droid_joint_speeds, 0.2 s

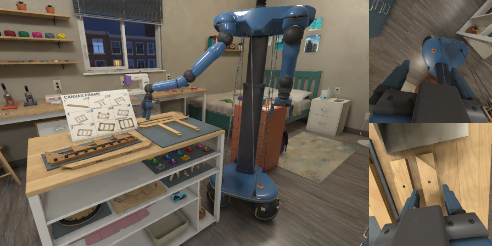R joints 64 38 42 7 -71 -36, 370 -740 42, 18 -10 -98, -49 -87 0, 55. L joints -4 -32 138 0 -107 4, 236 206 115, 0 0 -100, 0 -100 0, 94. Torso joints 747. Base. Camera 1578 124 472, -87 -38 -31, -40 92 -1

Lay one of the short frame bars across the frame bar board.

[0.00, 0.20, -0.67, 0.02, 0.47, -0.06, 0.42, 0.01, 0.00, 0.00, 0.00, 0.00, -0.01, 0.00, 0.000, 0.000, 0.000, 0.00]
